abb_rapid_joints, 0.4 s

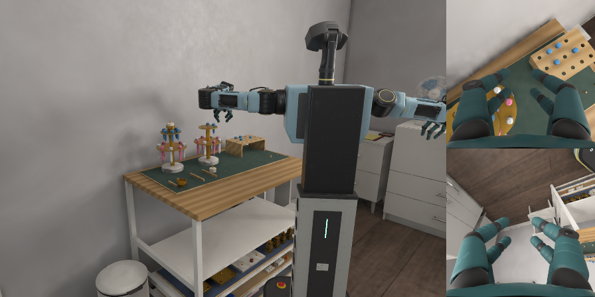R joints -44 78 54 74 -82 82 37, 401 -626 215, 37 18 -91, -45 90 0, 34, tips 18 -25 131, 19 25 131, -19 25 131, -19 -25 131. L joints 90 78 -87 94 73 -66 122, 569 471 256, 51 14 -85, 23 -97 -3, 33, tips 19 24 131, 19 -24 131, -19 -24 131, -19 24 131. Torso joints 735. Base. Camera -1276 296 606, 96 9 -28, 9 -100 0
T_ROB_R: MoveAbsJ [-44.0,77.7,54.4,74.3,-82.1,81.6,37.5], vmax, fine, tool0;
T_ROB_R: g_MoveTo 33.8;
T_ROB_R: Set_thumb [18.5,-24.9,130.7];
T_ROB_R: Set_index [18.6,25.1,131.4];
T_ROB_R: Set_middle [-18.6,24.8,131.0];
T_ROB_R: Set_ring [-18.6,-24.6,130.8];
T_ROB_L: MoveAbsJ [90.4,77.8,-87.1,94.0,72.6,-66.4,122.0], vmax, fine, tool0;
T_ROB_L: g_MoveTo 32.5;
T_ROB_L: Set_thumb [18.5,24.3,130.9];
T_ROB_L: Set_index [18.6,-24.5,131.1];
T_ROB_L: Set_middle [-18.6,-24.1,130.9];
T_ROB_L: Set_ring [-18.6,24.4,130.8];
Set_torso [735.0];
Set_base [0.0,0.0,0.0];

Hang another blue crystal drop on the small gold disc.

T_ROB_R: MoveAbsJ [-44.0,77.6,54.5,74.3,-82.1,81.7,37.4], vmax, fine, tool0;
T_ROB_R: g_MoveTo 33.4;
T_ROB_R: Set_thumb [18.5,-25.0,130.7];
T_ROB_R: Set_index [18.6,24.7,131.2];
T_ROB_R: Set_middle [-18.6,25.0,130.8];
T_ROB_R: Set_ring [-18.6,-24.9,130.6];
T_ROB_L: MoveAbsJ [77.9,65.3,-92.0,90.2,48.5,-38.8,140.2], vmax, fine, tool0;
T_ROB_L: g_MoveTo 31.9;
T_ROB_L: Set_thumb [18.5,25.0,131.0];
T_ROB_L: Set_index [18.6,-24.6,131.1];
T_ROB_L: Set_middle [-18.6,-25.1,130.9];
T_ROB_L: Set_ring [-18.6,24.7,130.8];
